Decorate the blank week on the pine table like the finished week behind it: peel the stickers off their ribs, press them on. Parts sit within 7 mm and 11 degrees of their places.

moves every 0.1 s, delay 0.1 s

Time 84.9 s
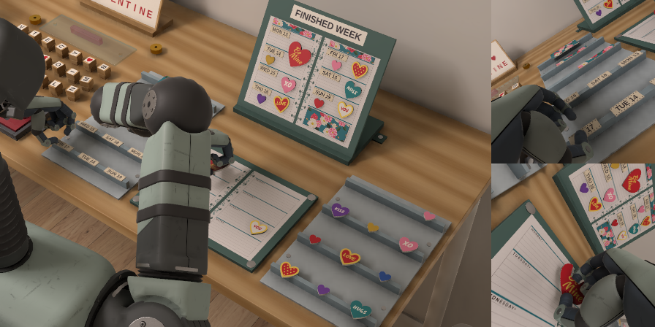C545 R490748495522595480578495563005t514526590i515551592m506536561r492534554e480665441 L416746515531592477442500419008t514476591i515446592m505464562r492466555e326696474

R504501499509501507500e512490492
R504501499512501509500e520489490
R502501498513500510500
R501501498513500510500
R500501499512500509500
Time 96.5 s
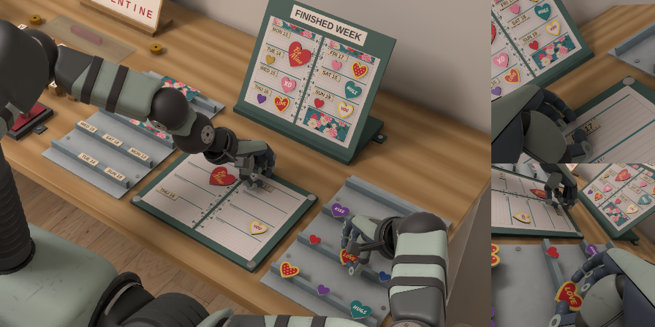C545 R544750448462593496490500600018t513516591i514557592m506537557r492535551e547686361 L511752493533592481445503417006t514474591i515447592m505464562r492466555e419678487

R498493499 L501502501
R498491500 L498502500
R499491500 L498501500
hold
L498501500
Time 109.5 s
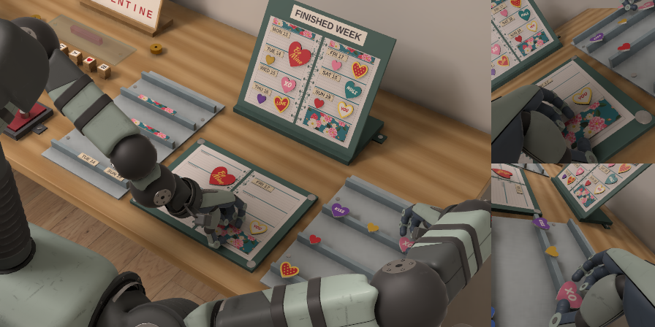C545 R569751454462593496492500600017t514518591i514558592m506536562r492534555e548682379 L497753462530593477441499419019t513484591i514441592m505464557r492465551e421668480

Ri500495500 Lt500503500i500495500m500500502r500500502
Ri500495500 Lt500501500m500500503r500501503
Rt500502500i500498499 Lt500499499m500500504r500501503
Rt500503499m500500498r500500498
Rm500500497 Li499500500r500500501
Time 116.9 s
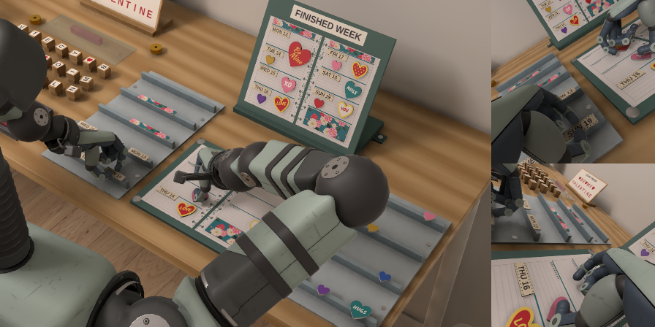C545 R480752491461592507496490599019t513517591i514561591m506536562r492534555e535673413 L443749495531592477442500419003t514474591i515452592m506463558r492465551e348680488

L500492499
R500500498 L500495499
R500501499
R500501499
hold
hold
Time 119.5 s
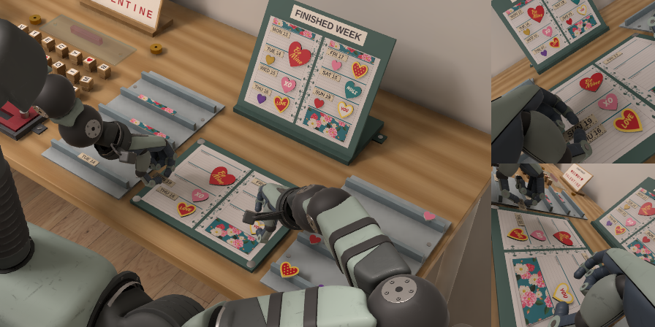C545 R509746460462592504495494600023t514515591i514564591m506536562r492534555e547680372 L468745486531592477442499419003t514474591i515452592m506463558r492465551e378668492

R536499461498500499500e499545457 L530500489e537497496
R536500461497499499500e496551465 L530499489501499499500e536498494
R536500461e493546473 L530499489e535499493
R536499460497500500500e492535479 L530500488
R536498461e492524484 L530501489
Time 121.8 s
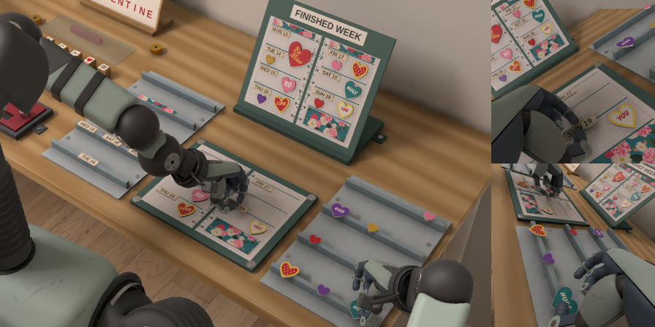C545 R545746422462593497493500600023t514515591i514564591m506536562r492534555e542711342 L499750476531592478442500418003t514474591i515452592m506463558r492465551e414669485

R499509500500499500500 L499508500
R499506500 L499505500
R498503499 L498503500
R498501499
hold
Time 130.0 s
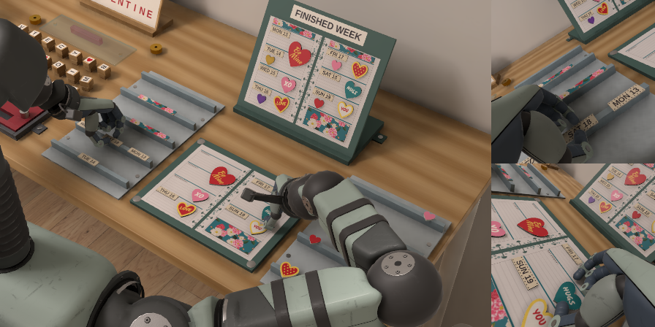C545 R513753475462592507519500598021t514516591i514562592m506536561r492534554e549686385 L439750518531592478442500419004t514475590i515453592m506464562r492466555e346682488

Li501503499m500500497r500500497
hold
Lm500500498r500499498
hold
R499499499
R499497499
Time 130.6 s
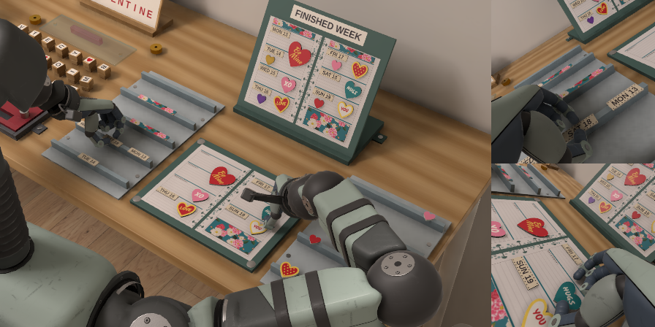C545 R513753475462592507519500598021t514516591i513563592m506536562r492534555e549686385 L439750518531592478442500419003t514474590i516453592m506463558r492465551e346682488

R500496504503501499500
R502496513508503498500 L500498499
R502498515509504498500 L500497499
R501500508506503499500 L500494499
R500501501 L499493499
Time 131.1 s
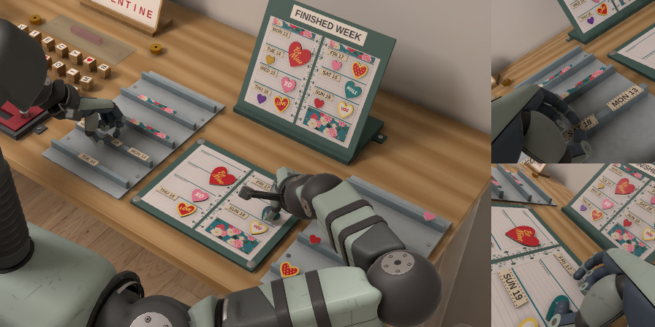C545 R513752480465592517523491597021t514516591i513563592m506536562r492534555e549687386 L439749518531592478442500419003t514474590i516453592m506463558r492465551e346682488

L499491499
R500501498 L500492499
R500501498 L500496500
hold
R500501499
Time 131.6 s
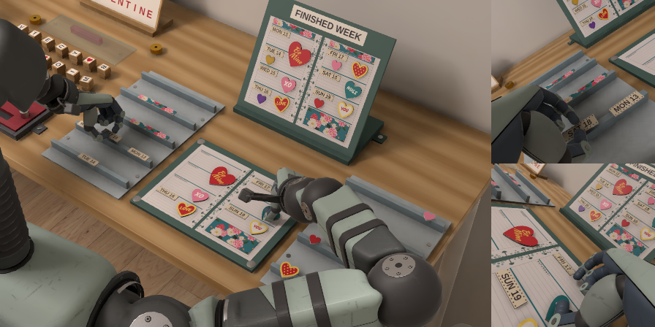C545 R513753480465592518523489597020t514517591i513563592m506536562r492534555e550688385 L439746518531592478442500419003t514474590i516453592m506463558r492465551e346681487

Rt499499500
R499501499
hold
Rt499499500
hold
R500499499 L502498497
R500495499 L507497495t501497499
R503490498500499500500t500503500i501496500 L516496491
R509486498t501505500i501495500 L526496485
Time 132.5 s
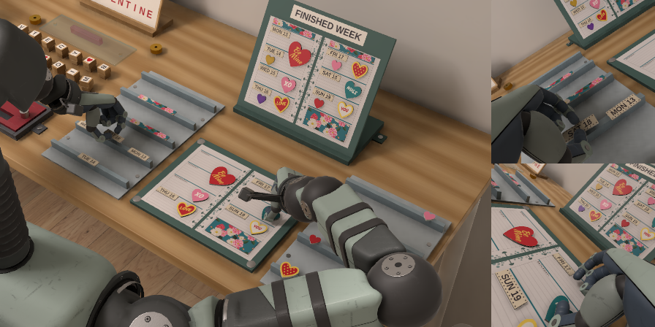C545 R513752480465592518523490597021t513516590i514563592m506536562r492534555e550687385 L441746517531592478442500419003t515474591i516453592m506463558r492465551e347680488

R520486497499497500500 L535497480
R532488495499496500500t500501500i500498499 L540498478
R541491493498494500500t500498500i500499500 L542498477
R547494492498493500500t500501500e501505492 L542498477e545491507
R549496493498493500500t500501500i500498500m500500499r500500499e501505498 L542498477e546493505
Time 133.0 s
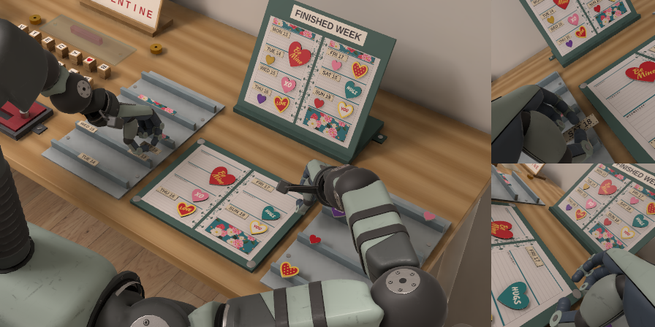C545 R529746478464592513515492599015t514519590i514558591m506536562r492534555e550687379 L461745507531592477442499419003t515474591i516453592m506463558r492465551e365673492

R550499493498493500500t500501500i499500500m499500500r500500501 L541499477
R549499493498493500500t500501500i500501500 L541499477501500499500
R549500492497493500500i500501500m500500501r500500501 L541499477
R549500493497493500500 L541499477
R549500493498493500500 L541500477
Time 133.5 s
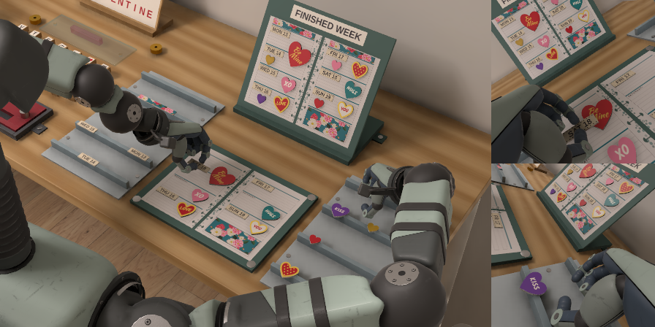C545 R556746474462592504502496600013t514522590i514558592m505536562r492534556e550687382 L484745495531592478442500419003t515474591i516453592m506463558r492465551e390669492

R547499494498494500500 L539502478
R544499494498494500500 L536505480e540508490
R535499495498495500500 L529507483
R523499496499497500500 L519510489
R512498497 L510508493
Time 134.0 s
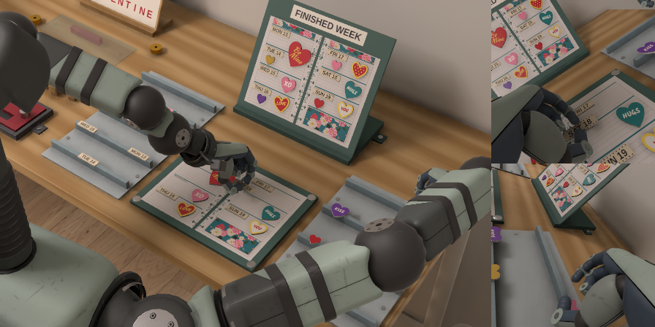C545 R579747471462592497491500600013t514522590i514558591m505536563r492534556e547689400 L503748485531592478442500419003t515474591i516453592m506463558r492465551e412670487

R504498498500499499500
L499500499
hold
hold
hold
hold
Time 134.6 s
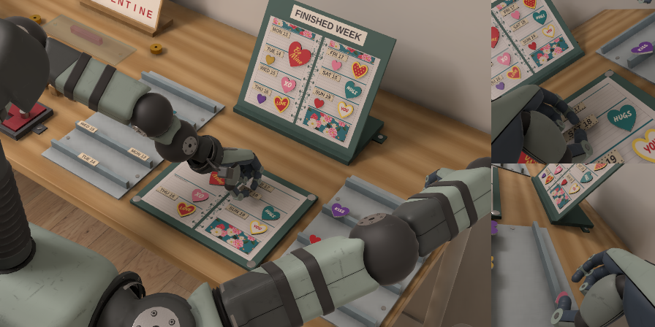C545 R581746470462592496490500599013t514522590i514558591m505536563r492534556e546691405 L505749484531592478442500419003t515474591i516453592m506463558r492465551e416672486

L498499500
R497498499
hold
hold
hold
R498505498500501500500 L499503500
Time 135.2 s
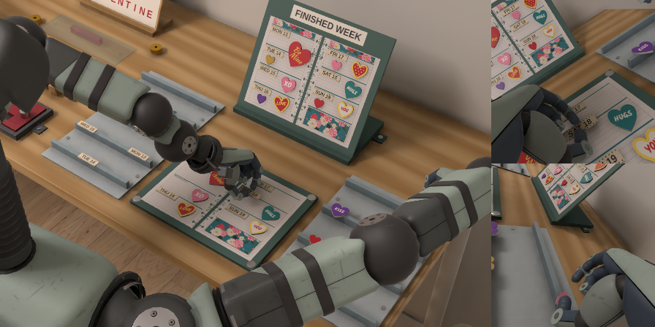C545 R581746470462593496490500599013t514522590i514558591m505536563r492534556e546691404 L505749484531592478442500419003t515474591i516453592m506463558r492465551e415672486

R498509498 L499507500
R498509499500501499500 L499508500
R498506500500501499500 L499506500
R498503499 L498503500
R498501499 L498501499
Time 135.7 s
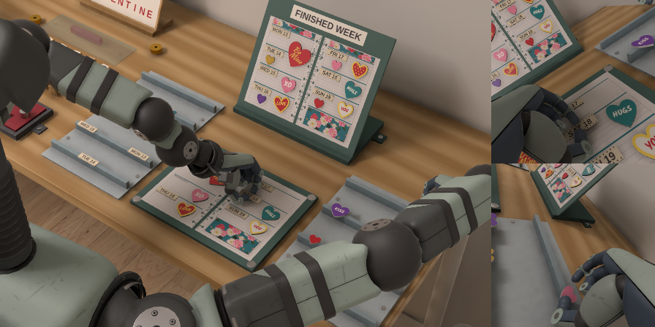C545 R581750470463593496492500600013t514522590i514558591m505536563r492534556e547692403 L505753484531592478442500419003t515474591i516453592m506463558r492465551e416673487

hold
hold
Rt500501500i500498500 Li500502499
Rt500505500i500495500 Lt500499500i500501500
Lt500501500i500499500
Ri501495500
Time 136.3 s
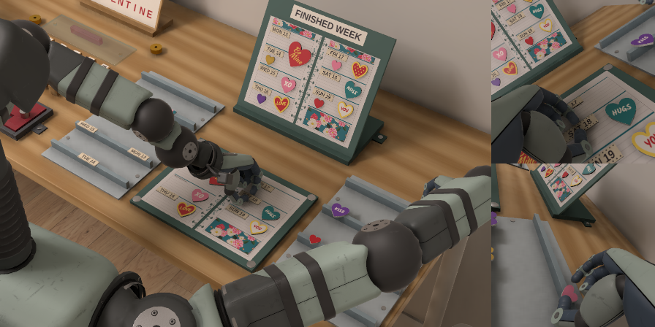C545 R581751470463593497492500600010t514523591i514556592m505536563r492534556e547693403 L505753484531592478442500419003t515474591i516453592m506463558r492465551e416674487

Rt500498500i500495500 L499500500t500502500i500498500
Ri500495500 Lt500503500i499494500m500500502r500501502
Rt500499499i500499499 Lt500501500m500500503r500501503
Rt500502499i500499499m500500498r500500498 Lt500499500m500500504r500501503
Rm500500497 Lt500498500r500500502
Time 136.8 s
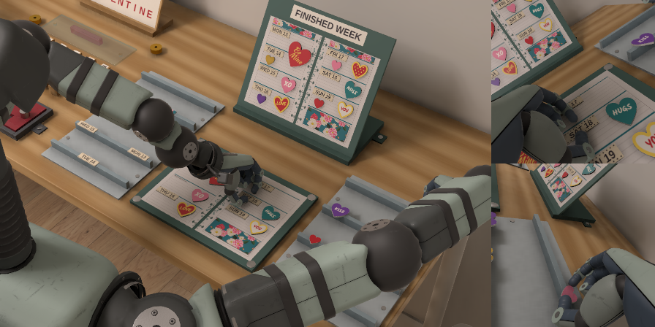C545 R581751470463593497492500600008t514523591i515550592m505536563r492534556e547693403 L505753484531592478442500419008t515477591i515448592m506464559r492466553e416674487

Rt501503499i501498499r500500497 Lt500498500
Rm500500497 Lr500500501
Rr500500498
Ri500497499r500501498
L499497500
L499496500
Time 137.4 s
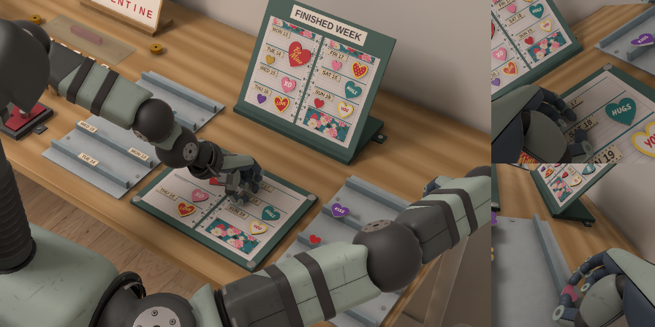C545 R581751470463593497492500600007t515524591i516551592m505536558r492534552e547693403 L505753484531592478442500419007t515474591i515447592m506464562r492466555e416674487

L504496503504498497500
R498497499 L508497506508496494500
R498495499 L506499504507496495500
R498493499 L501501501
R498491499 L498502500
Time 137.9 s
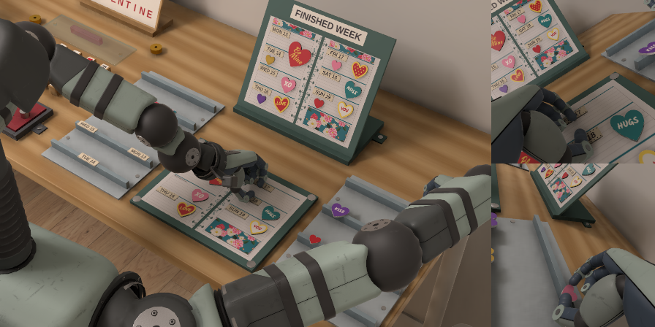C545 R581750470463593497492500600007t515525590i515551592m505536558r492535551e547692403 L507752486537592486445510417007t515474591i515447592m506464562r492466555e419674485

R498491499
R498494499 L498501500
hold
Rt499501499m500501499 L499501499
hold
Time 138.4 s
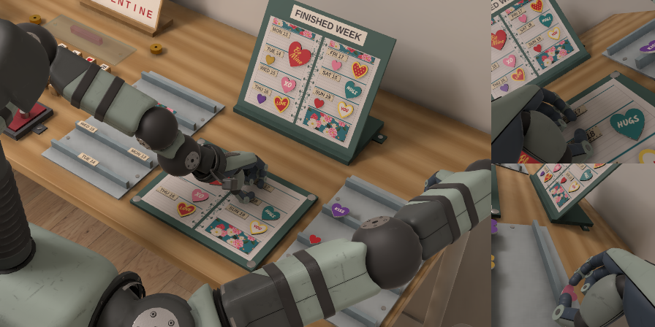C545 R581747470463593497492500600007t515525590i515551592m505536558r492535551e546690403 L507753486537592487446510417006t515474591i515447592m506464562r492466555e419674485

hold
R493498501 L499497499
R485496503 L498493500t499502500i499499499
R474495505 L493488502
R464496507 L487484504i500499500
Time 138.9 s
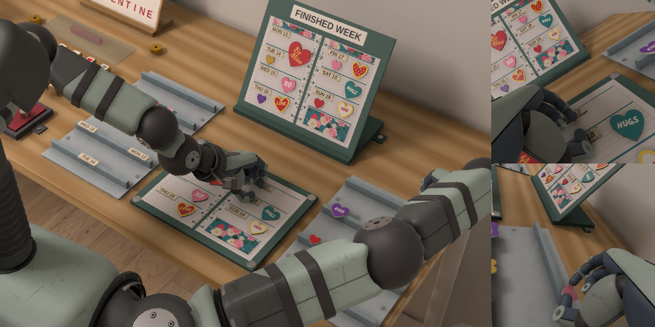C545 R578747471463593497492500600007t514524590i515551592m505537557r492535551e547689401 L507752486537592487446510417007t515474590i515446592m506464562r492466555e419673485

R456497509 L478484508499501500500
R453498511 L470488512498501501500
R451498512e502500489 L463493515498501501500e462497514
R451499511e502502492 L459496517498501501500e459500514
R452500510e501502496 L458499517498501502500e457501512
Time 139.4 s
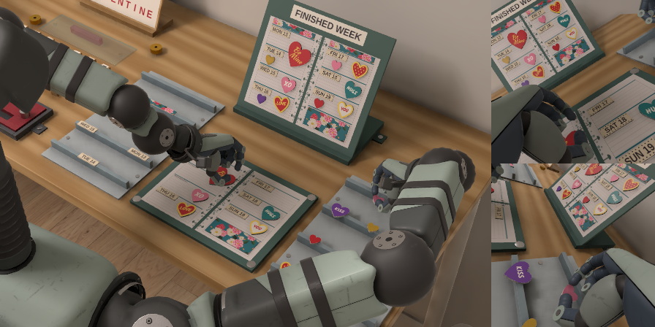C545 R556746476463593497492500600007t514524590i515551592m505537557r492535551e548684391 L495746491536592485445508417008t514476590i515445592m506464562r492466555e405669489

R452499511e500500501 L458500517e457502509
R452499511e499499505 L458500517498500501500e456505507
R451499511e498499508 L458499517498500501500e455506505
R451500511e497498513 L458500517498501502500
R452501511500501500500e496498516 L459500516498501502500
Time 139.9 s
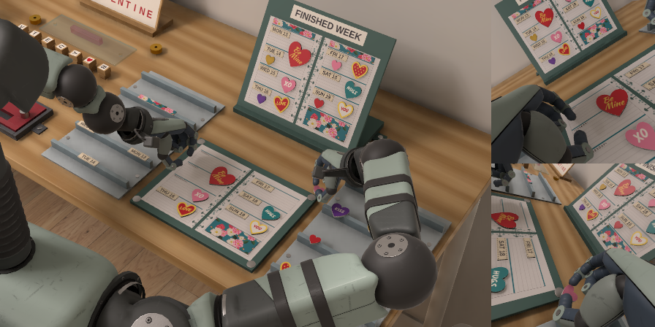C545 R531746482462593497492500600007t514524590i515551592m505537557r492535551e548684391 L473745500534592481444504417009t514476590i515445592m506464562r492466555e381670493

R456503510e496499517 L461500515498501502500
R461505509e496500517 L465500513
R471507507e496501516 L475500510499500501500
R481508504e497503512 L484501506
R492505501 L493500502
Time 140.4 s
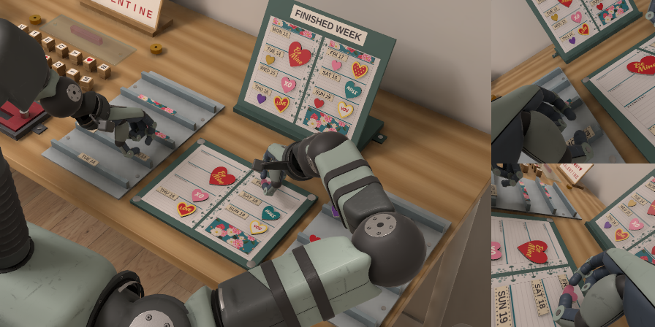C545 R509748487462593497493501600007t514524590i515551592m505537557r492535551e546683399 L454746508532592478443500418009t514476590i515445592m506464562r492466555e360674491

R498502499 L498499500
hold
hold
hold
hold
hold
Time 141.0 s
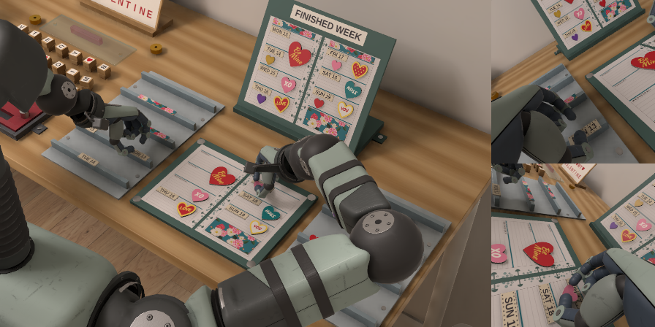C545 R507750488462593497493500600007t514524590i515551592m505537557r492535551e546684400 L452746508531592478443500418009t514476590i515445592m506464562r492466555e358675491

R501499500
hold
hold
hold
R500504499 L500505499500501500500
R500508499 L500509499
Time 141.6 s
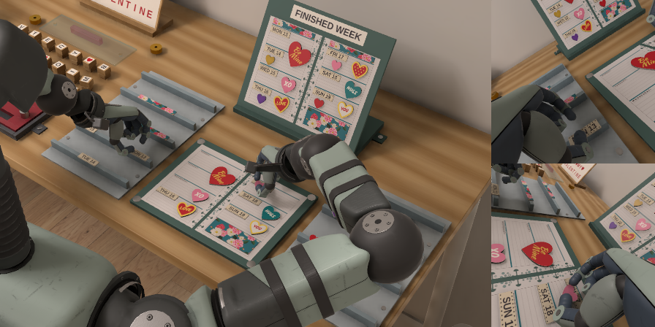C545 R508750488462593497493500600007t514524590i515551592m505537557r492535551e546684400 L452746508531592478443500418009t514476590i515445592m506464562r492466555e358675491

R501508499 L499509500
R500506499 L499507500
R500503498 L499504499
hold
L500500499
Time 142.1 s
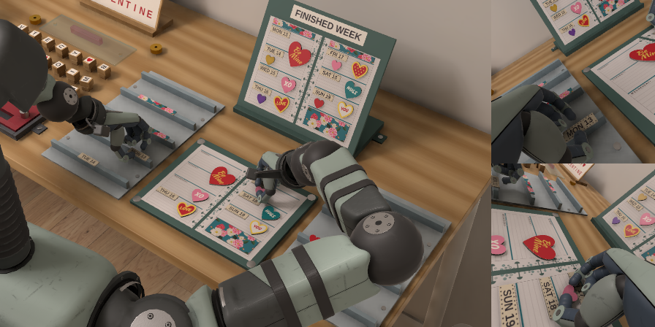C545 R508753488462593497493500600007t514524590i515551592m505537557r492535551e546686400 L452750508531592478442500418009t514476590i515445592m506464562r492466555e359677492

Rt500501500 Lt501499500i500502500
Rt500501500i500499500 Lt500495500i500505500
R499500500t500499500i500501500 Li500505500
Li501505500
Rt500498500i500502500 Lt500503500i501505500
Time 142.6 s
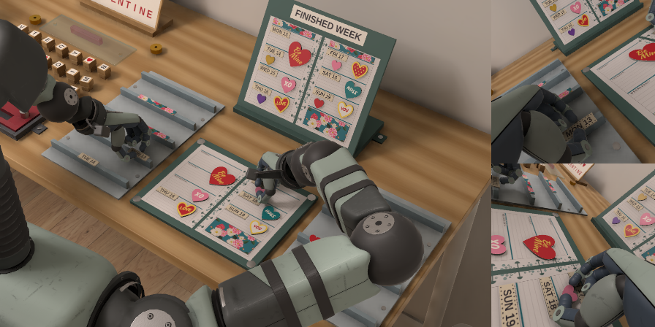C545 R508753488462593497493500600008t514524591i515552592m505537557r492535551e546686400 L452750508531592478442500418003t514473591i515450592m506464562r492466555e359677492

R500499499t500498500i499505500m500500502r500500502 Li501505500
Rt500499500i499504500m500499504r500499503 Lt500500499i500502499
Rr500499503 Lt501498499i500501498m500500498r500500498
Rm500500503 Lt501496499i500502498m500500497
Rr500500502 Lr500500497
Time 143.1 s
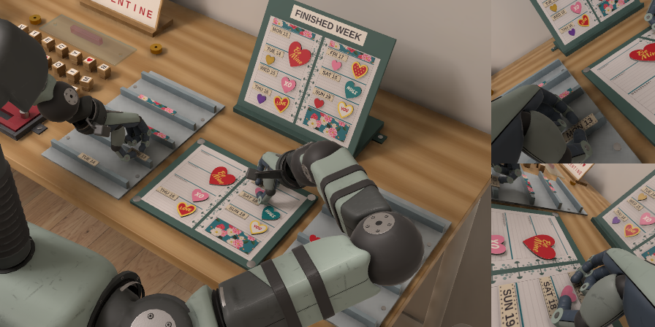C545 R508753488462593497493500600012t514522591i514556592m505536561r492534554e546686400 L452750508531592478442500418003t514474590i515452592m506463561r492466554e359677492

Rr500500501 Lm500500498
Lm500500498r500499498
Lt500497499
R499498499
R499496501501501500500
R498496507506503500500
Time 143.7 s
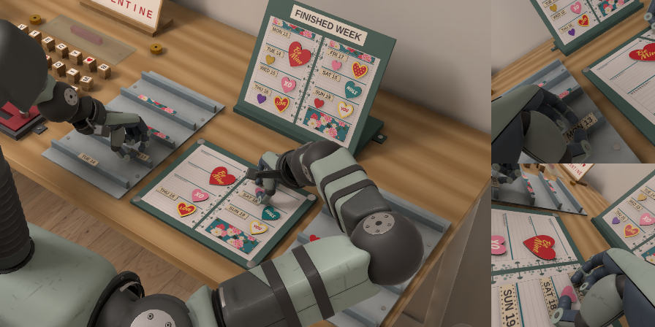C545 R508753488462593497493500600012t514522591i514556592m505537562r492534555e546686400 L452750508531592478442500418003t515474591i515453592m506463558r492465551e359677492

R498497512511504501500 L499498499
R499500508508503501500 L500496499
R500502502 L500493499
L499492499
R500501498 L499492499
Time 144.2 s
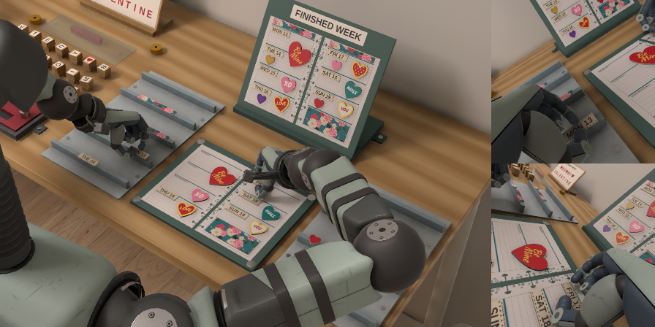C545 R508753492461592508498490599012t514522591i514556592m505537562r492534555e547688399 L452748508531592478442500418003t515474591i515453592m506463558r492465551e359676492

hold
R500501499 L500497500
R499501499t500501500
R499501499
hold
hold
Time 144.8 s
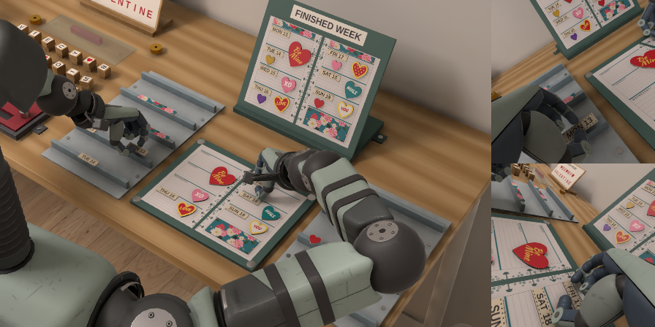C545 R508753491461592508498490599011t514523590i514556592m505537562r492534555e547688399 L452746508531592478442500418003t515474591i515453592m506463558r492465551e359675491

hold
L500500499
hold
L500500499
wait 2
R500497499 L502498500
R500493498t500498501i500501500 L505496500
R502488494i500501499 L510496500
R504485487t500499500 L515496499
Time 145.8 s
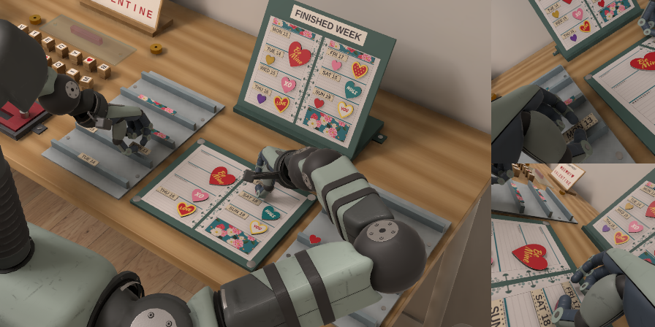C545 R508751491461592508498490599012t514522591i514557592m505537562r492534555e547688399 L454746509531592478442500418003t515474591i515452592m506463558r492465551e360674491

R509486476499499500500 L519497499
R513489466 L520498500
R516492460498499499500 L520499500
R517496456497499499500 L520499500
R517498454497499500500 L520499501500500499500
